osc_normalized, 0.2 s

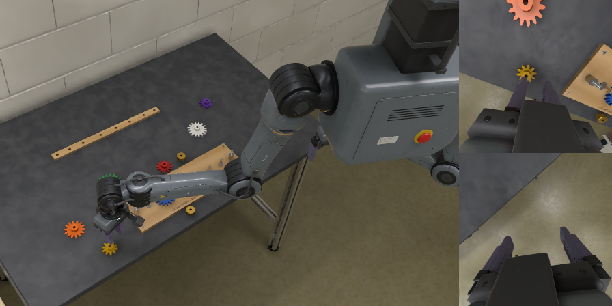R 242 -38 939, 0 0 -100, 0 -100 0, 94. L 69 688 897, 0 0 -100, 66 -75 0, 34. Base. Camera -843 716 2342, 61 -23 -76, -23 -97 11

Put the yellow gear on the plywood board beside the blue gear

[0.000, 0.000, 0.000, 0.000, 0.000, 0.000, -1.00, -0.062, 0.071, -0.098, 0.001, -0.002, 0.034, 0.28, 0.000, 0.000, 0.000]
